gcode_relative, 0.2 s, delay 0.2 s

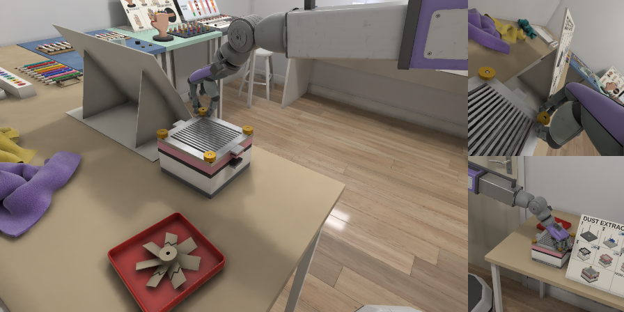R 796 -26 877, 0 0 -100, 100 -6 0, 19, tips 15 30 121, 24 63 123, 7 64 122, -9 30 76, -17 31 66. Base. Camera 391 517 1216, 40 -71 -58, -85 -52 5

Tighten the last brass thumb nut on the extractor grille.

G91 G1 X-0.4 Y0.4 Z0.4 A0.0 B-0.4 C-22.5 S3.2
M100 (thumb) 1.2 3.9 -2.3
M100 (index) 0.1 -2.9 -1.1
M100 (middle) 0.3 -2.8 -1.0
M100 (ring) 0.2 -0.8 -2.8
M100 (little) 0.3 -0.3 -1.2
